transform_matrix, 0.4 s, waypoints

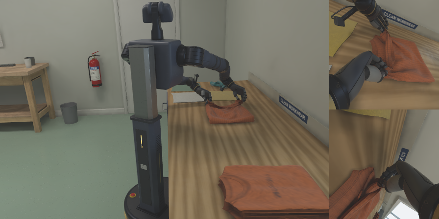R 575 -347 851, -71 -44 -56, 64 -74 -23, 0, tips 17 43 122, 21 58 126, 4 58 125, -12 52 122, -27 54 109. L 452 -141 855, -67 -47 -57, -67 71 20, 0, tips 15 -45 122, 21 -58 126, 4 -52 124, -12 -52 122, -27 -53 109. Base. Camera -1282 -903 1490, 79 52 -34, 54 -84 -4
right matrix: 0.310 0.636 -0.707 0.575 0.516 -0.737 -0.437 -0.347 -0.799 -0.229 -0.556 0.851; gripper: 0.000; thumb: 0.017 0.043 0.122; index: 0.021 0.058 0.126; middle: 0.004 0.058 0.125; ring: -0.012 0.052 0.122; little: -0.027 0.054 0.109
left matrix: -0.313 -0.674 -0.669 0.452 -0.519 0.712 -0.474 -0.141 0.796 0.199 -0.572 0.855; gripper: 0.000; thumb: 0.015 -0.045 0.122; index: 0.021 -0.058 0.126; middle: 0.004 -0.052 0.124; ring: -0.012 -0.052 0.122; little: -0.027 -0.053 0.109
base: 0.000 0.000 0.000

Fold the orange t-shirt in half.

right matrix: 0.310 0.636 -0.706 0.577 0.516 -0.737 -0.437 -0.346 -0.799 -0.229 -0.557 0.852; gripper: 0.015; thumb: 0.015 0.031 0.124; index: 0.021 0.062 0.125; middle: 0.004 0.063 0.125; ring: -0.012 0.062 0.121; little: -0.027 0.062 0.109
left matrix: -0.313 -0.674 -0.669 0.454 -0.519 0.712 -0.474 -0.139 0.795 0.198 -0.573 0.856; gripper: 0.019; thumb: 0.015 -0.031 0.124; index: 0.021 -0.063 0.125; middle: 0.004 -0.063 0.125; ring: -0.012 -0.062 0.122; little: -0.027 -0.063 0.109
